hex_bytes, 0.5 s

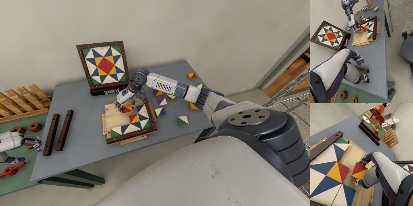R -160 573 402, -1 100 0, -96 -1 -29, 49, tips 15 15 124, 24 79 125, 6 79 125, -10 43 56, -22 42 51. L -466 472 126, -1 100 0, -65 -1 -76, 38, tips 15 -20 125, 24 -74 125, 6 -73 125, -10 -40 66, -21 -39 59. Base. Head -35 52. Camera 1433, 0 79 61, 100 0 0

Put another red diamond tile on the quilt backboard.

81F7E493B800800800A3D8008008008008008008008008008008008008008008008008008008008008009A5800800800800800800800800800800800800800800800800800800800800
